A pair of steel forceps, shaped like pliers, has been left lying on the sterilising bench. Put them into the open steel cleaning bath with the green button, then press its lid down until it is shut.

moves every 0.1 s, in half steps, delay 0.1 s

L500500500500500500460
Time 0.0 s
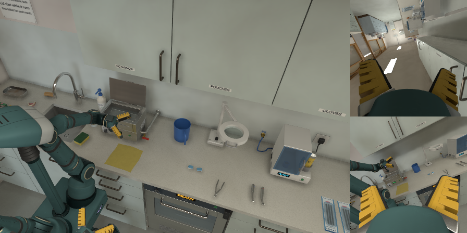C543 R434736357539507592589524461087e338710339 L442748490596507473528464589087e363708434

L518512498498502504460
L545532496497502509460
L572550495494504516500
L586562495493504519500
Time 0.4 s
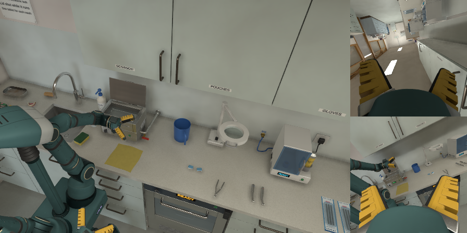C543 R434736357539507592589524461087e338710339 L450754489595512471532468589072e367706440

L591566491492504520460e551488572
L591568489493504522500e556492576
L591568489493504522500e556496578
L590566487493504522500
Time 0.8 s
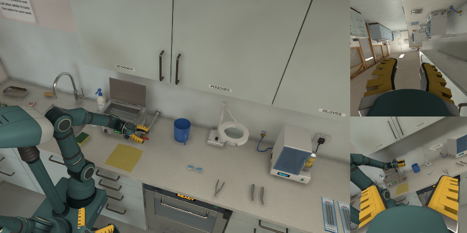C543 R434736357539507592589524461087e338710339 L468767487591523467538476589037e375704452

L589566485492502524500
L591568484494502526500
L590568483495500525500
L587568479495500525500
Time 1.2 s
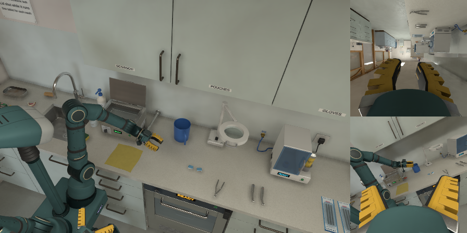C543 R434736357539507592589524461087e338710339 L487781484585537463544488589033e387706471

L588568477494498526500
L588568477494498526500
L589568474496496527500
L586568470496494527500
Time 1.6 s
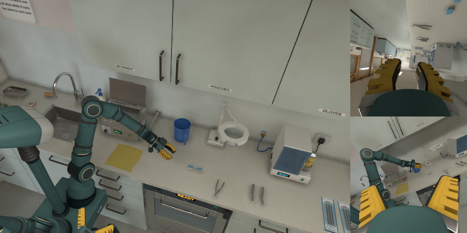C543 R434736357539507592589524461087e338710339 L505795479577550461545501590033e402714488

L586566466496492527500
L583566465498492526500
L582564464501490523500
L576560463502488521500
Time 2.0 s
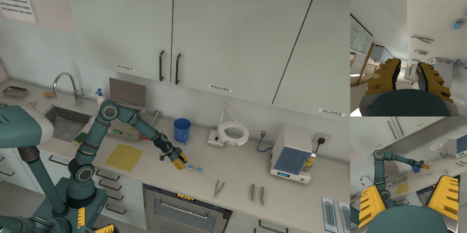C543 R434736357539507592589524461087e338710339 L525811471567565464538511592033e426728495

L575558461502486518500
L577560460504484517500
L580564458507482514500
L582566454511478512500
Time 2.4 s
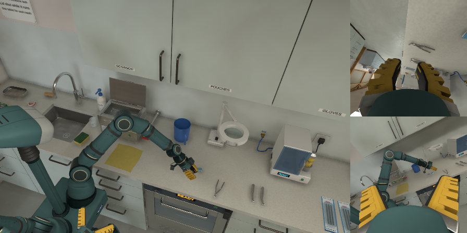C543 R434736357539507592589524461087e338710339 L540823463562573471528514595033e440734485

L582562454512476507500
L582560454514474500500
L577556460515474497500
L562542467514478495500
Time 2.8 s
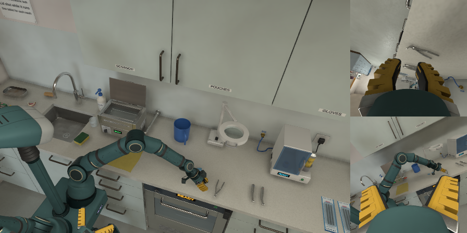C543 R434736357539507592589524461087e338710339 L558838453563577490509505599033e460749454

L543526478510484493500
L520510491505492494500
hold
hold
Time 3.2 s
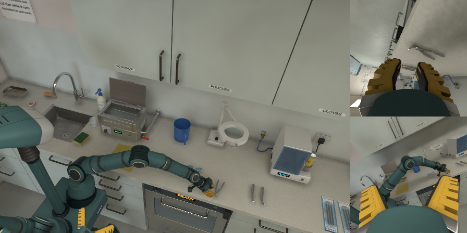C543 R434736357539507592589524461087e338710339 L564841450566575498503501600033e463756445

hold
L527518496501508502500
L552536494501516502500
L566552494501520502500
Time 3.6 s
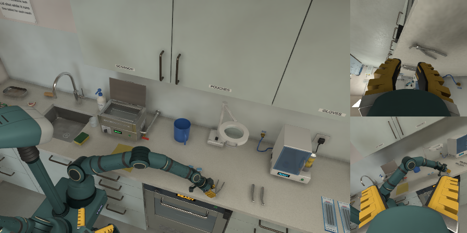C543 R434736357539507592589524461087e338710339 L568843449565576496507500600033e464758445

L560550493500520500500
L549548493500518500500
L531540496498514501500
L508528502501516504500
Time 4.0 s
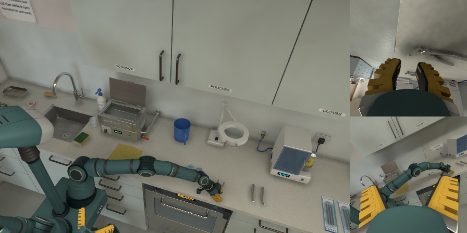C543 R434736357539507592589524461087e338710339 L579853448563577488520500598033e471779447

L488512508502520506500
L476500511502522506500
L469500511502524506500
L470502513503526508500
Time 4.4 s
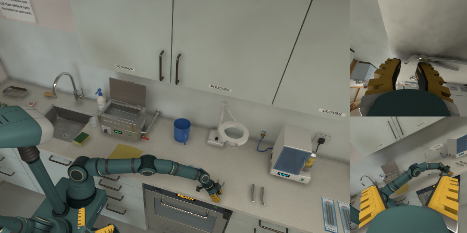C543 R434736357539507592589524461087e338710339 L576856450557579480533500594033e472783451

L472502512504526509500
L474502515505526511500
L474502515505528511500
L478502517507528510500
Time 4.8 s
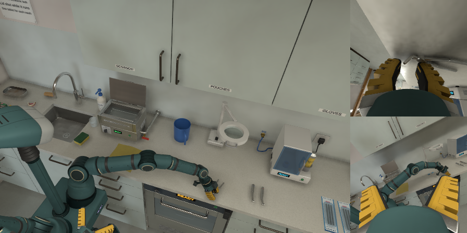C543 R434736357539507592589524461087e338710339 L570856453546584472554499584033e471780457

L478500517508528512500
L482488512516526513500
L486474507524520510500
L486464505531516510500
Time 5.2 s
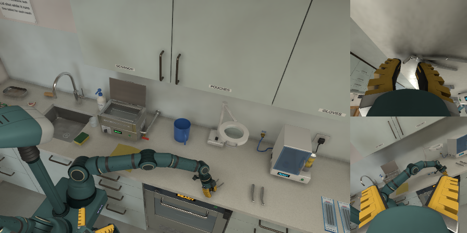C543 R434736357539507592589524461087e338710339 L566855456535590473567497574033e471780459

L483464507534514511500
L478468510536514510500
L470472513536512507500
L467474512536512507500
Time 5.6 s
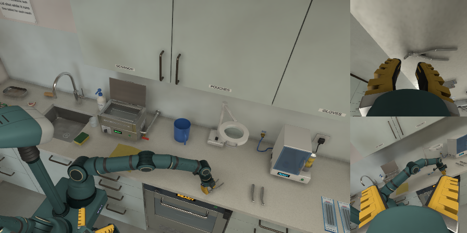C543 R434736357539507592589524461087e338710339 L561847458526596495576483563033e469771449

L469476511534512508500
L476482511526508506500
L484490508518506505500
hold
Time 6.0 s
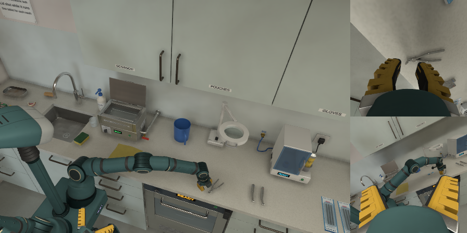C543 R434736357539507592589524461087e338710339 L556843460522597512581475553033e467765442

L498498501
hold
hold
L509512489502490499486
L517526479502482499500
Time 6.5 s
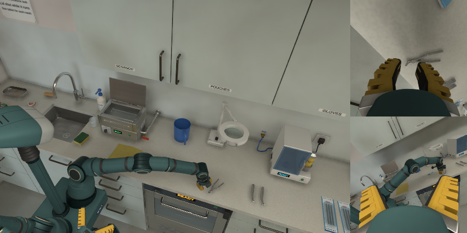C543 R434736357539507592589524461087e338710339 L555843460522597514581474553033e467765441

L524540472502476499500
L528544476502476499500
L522546485502482499500
L515542497502490499500
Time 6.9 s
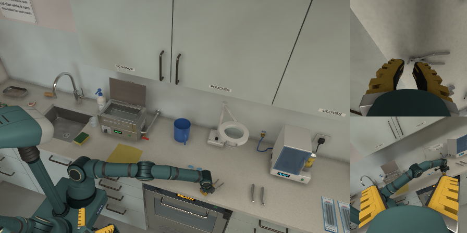C543 R434736357539507592589524461087e338710339 L561852455520596519570473566020e470781439

L509536503
L507528503499498498500
L504516502
hold
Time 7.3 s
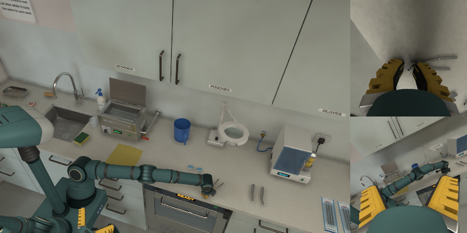C543 R434736357539507592589524461087e338710339 L562857455520596519568472568021e472788440

hold
hold
L502506499500500500480
hold
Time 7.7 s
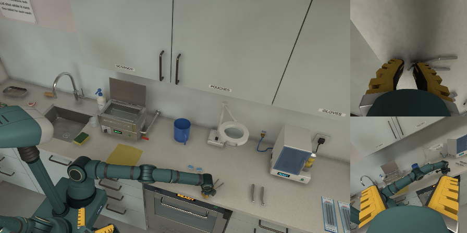C543 R434736357539507592589524461087e338710339 L562857455519596519568473568021e472788441

hold
hold
hold
hold
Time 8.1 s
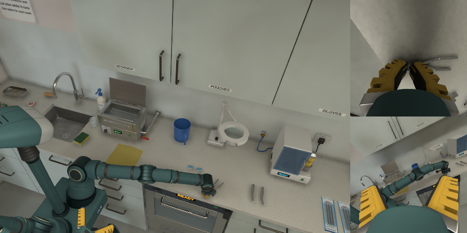C543 R434736357539507592589524461087e338710339 L563858455519596519568473568004e472789441

L498504501
hold
hold
hold
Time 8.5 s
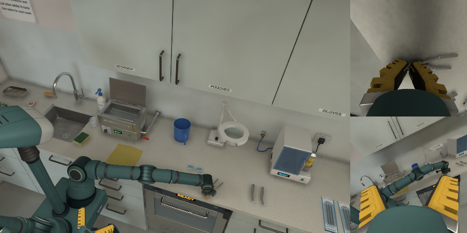C543 R434736357539507592589524461087e338710339 L563858455520596519568472568003e472788441

L499476503502500499500
L502446506505500497500
L504410507511500488500
L500398514518502480500
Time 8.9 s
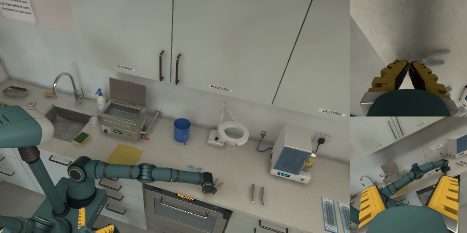C543 R434736357539507592589524461087e338710339 L563850456522595522568469567002e471784439

L481404530518506480500
L457424546514508485500
L435436561509512489500
L424446566504514492500
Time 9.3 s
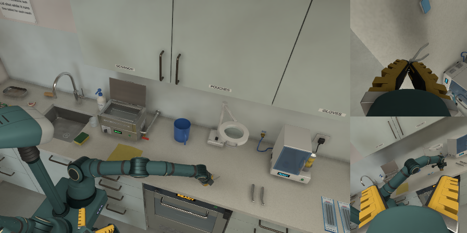C543 R434736357539507592589524461087e338710339 L557832463536588531565453559000e464762433

L420454567504514495500
L418456568504514495500
L418456568504514495500
L421456568504514495500
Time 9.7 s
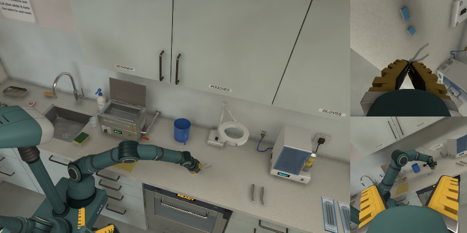C543 R434736357539507592589524461087e338710339 L540822477543585528569448551000e452739439

L421456568504514495500
L423456564504516495500
L424456566503516493500
L421456568503514493500
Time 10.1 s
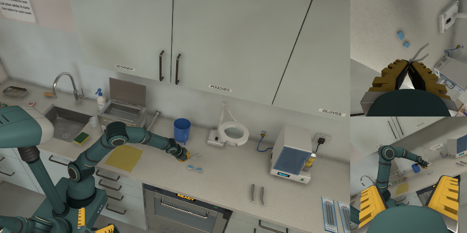C543 R434736357539507592589524461087e338710339 L522811493551582525572443540000e433721457

L419456569503514493500
L421454568504514495500
L422454567504514495500
L424454566504514495500e390482587
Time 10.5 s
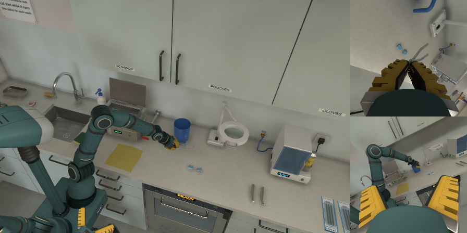C543 R434736357539507592589524461087e338710339 L505802508557579521573439531000e413713474

L434464557501512494500e395496591
L448474545502510496500e407510587
L459480535502508496500e420518574
L458476538502508496500e416522569
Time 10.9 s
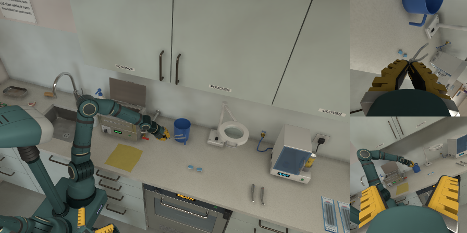C543 R434736357539507592589524461087e338710339 L493796518561577517573436524000e393714492

L443470551502510496500e399534571
L424464566502514496500
L417466571502516496500
L417470571503518498500
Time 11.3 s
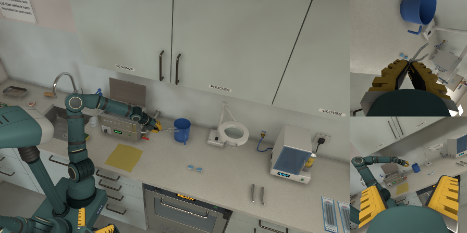C543 R434736357539507592589524461087e338710339 L478789531565575512573434516000e369724508

L418478572503518501500e392584561
L418482572503518501500e405588552
L415486574501520502500
L417490573501520502500
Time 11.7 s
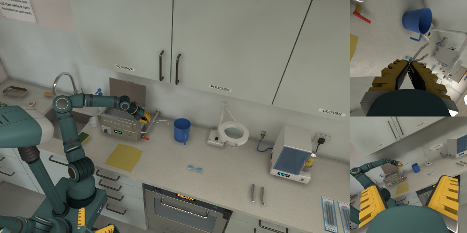C543 R434736357539507592589524461087e338710339 L460785546566575505575434505000e347742519

L418494572501520504500
L417498573502520506500e460564520
L415504574502522506500e469560519
L415506574500522507500e482550517
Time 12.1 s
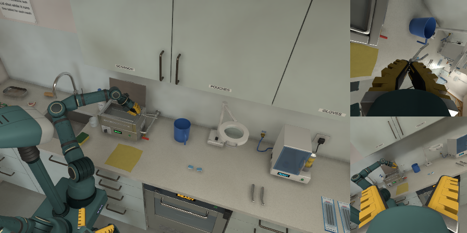C543 R434736357539507592589524461087e338710339 L442784562563577496577437493000e338756523

L416508576501522509500e491542516
L418508575501520509500e500536517
L417508573501520509500
L417508573501522509500
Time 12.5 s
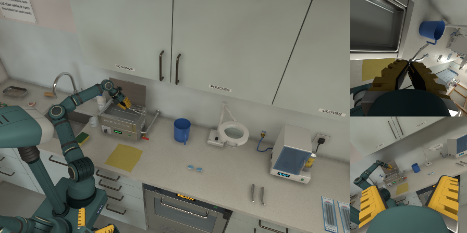C543 R434736357539507592589524461087e338710339 L426786576558580488579441483000e336763525

L418508575501522509500
L423508572501520509500
L434506559503518508500
L453502544503514505500
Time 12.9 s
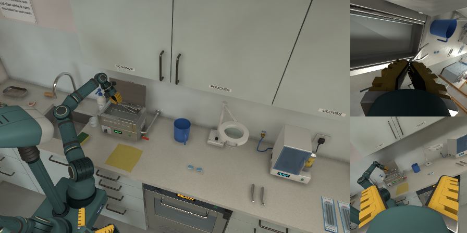C543 R434736357539507592589524461087e338710339 L407789592550584480578446469000e342767531

L477498523
hold
hold
L502498499500500500500
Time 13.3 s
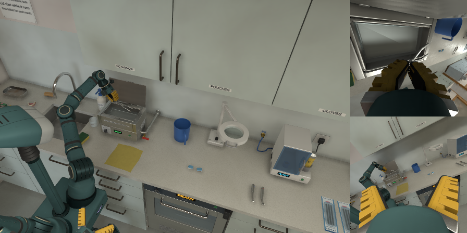C543 R434736357539507592589524461087e338710339 L404789595549585479578447466000e345768532

L500504500501500502500
L501528502504500509500
L501554502507500517500e496510501
L501572502509500523500e494516502
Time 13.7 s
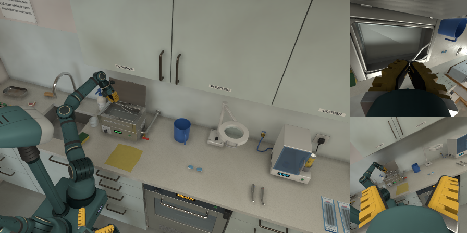C543 R434736357539507592589524461087e338710339 L404795596543588481581453465000e344768532

L499582503510500525500
L499580503510500522500
L500578500509500520500
L500574500510500518500
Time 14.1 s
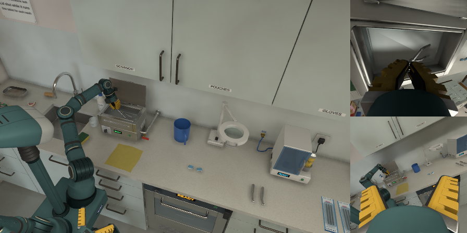C543 R434736357539507592589524461087e338710339 L404812596527596488588470462000e344771532

L500572500507500514500
L500564500504500509500
L500554500502500506500
L500542500
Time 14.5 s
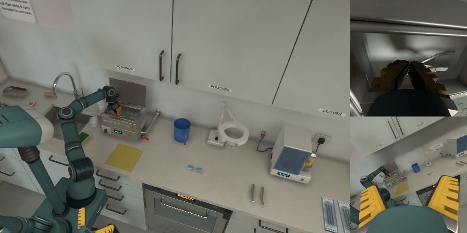C543 R434736357539507592589524461087e338710339 L404825596520598491590478461000e343773533

L499530498
L499516498
hold
hold
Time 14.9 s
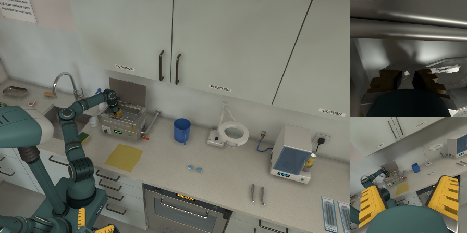C543 R434736357539507592589524461087e338710339 L404830596520598491590478462001e343776533

L500500500501500502511
hold
hold
hold
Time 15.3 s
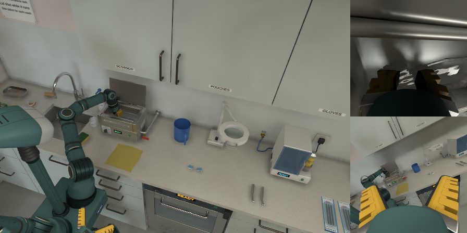C543 R434736357539507592589524461087e338710339 L404830596519598492590479461019e343776533

hold
hold
L497472502503504501500e499494498
L495442503508506502500
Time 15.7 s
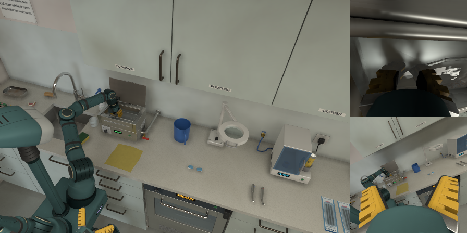C543 R434736357539507592589524461087e338710339 L404829596519598492590479461019e343776533

L497418502517512503500
L503412501524518503500
L503410508530516499500
L499420513532510493500
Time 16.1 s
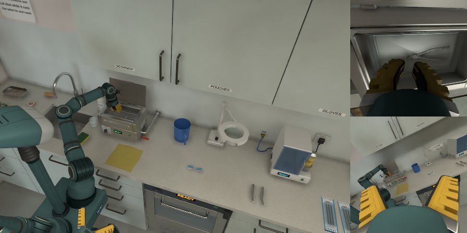C543 R434736357539507592589524461087e338710339 L404810597518598507585488449019e341765529

L495426518533508488500e469478473
L495428521533506485500e469486475
L494428523535504484500e469490475
L496430522533504485500
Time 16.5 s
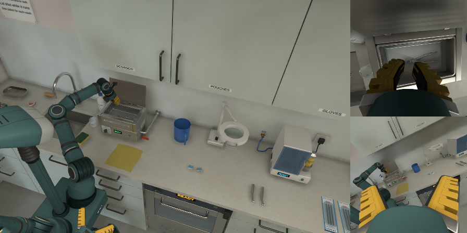C543 R434736357539507592589524461087e338710339 L403794601528591529582493443019e335760523

L493430522532504483500
L494428523532504483500
L494428531534504482500
L495430539534504482500
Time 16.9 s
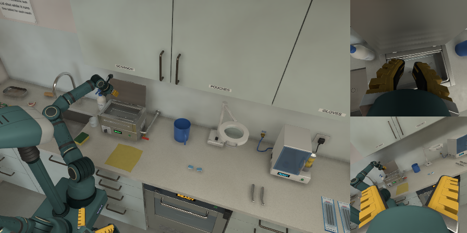C543 R434736357539507592589524461087e338710339 L402781605538580546580497440019e331759520

L496428558531502481500e502516511
L498432572528502481500e517524525
L503440583526500482500e532526536
L506452590523500484500
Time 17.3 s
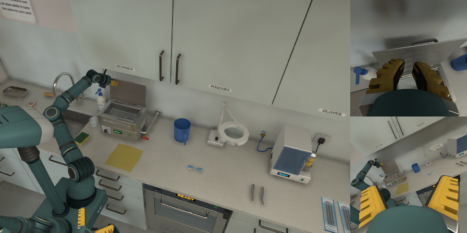C543 R434736357539507592589524461087e338710339 L401766618549562561578500438019e331762522

L516478595512500489500
L524510592
L522532565
L512544528
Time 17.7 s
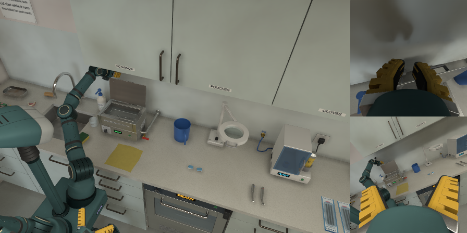C543 R434736357539507592589524461087e338710339 L405763637553555565578499437019e346767532

L499530506
hold
L503502501
hold
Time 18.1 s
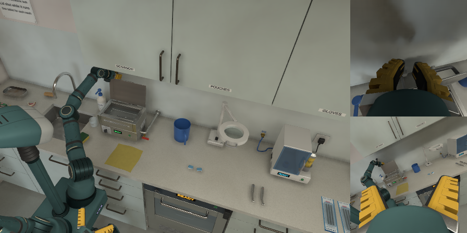C543 R434736357539507592589524461087e338710339 L405768639552555565578500438019e348770534

hold
hold
L499498498
hold
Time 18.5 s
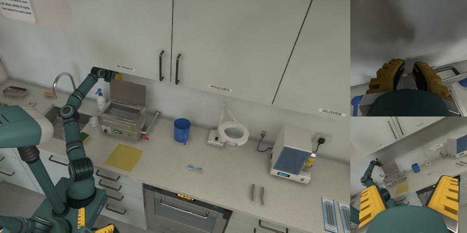C543 R434736357539507592589524461087e338710339 L405768639552555565578500438019e348770534

hold
L498500501
hold
L500500500
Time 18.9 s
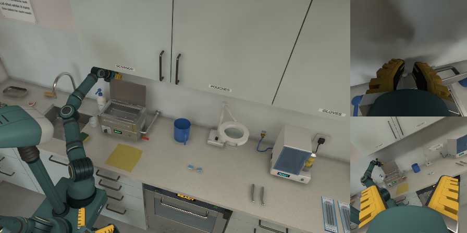C543 R434736357539507592589524461087e338710339 L405768639552555565578500438019e348770534

hold
L497500488
L487502463498500501500
L478506435
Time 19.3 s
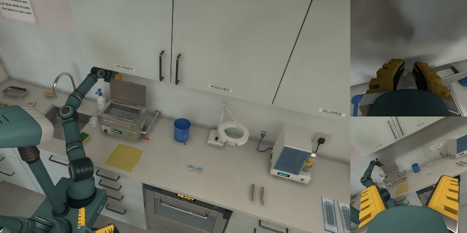C543 R434736357539507592589524461087e338710339 L405768637552555565578500438019e347770533

L470510416496500505500e415494449
L468522410495500506500e416494444
L469534412
L469544412495502503500
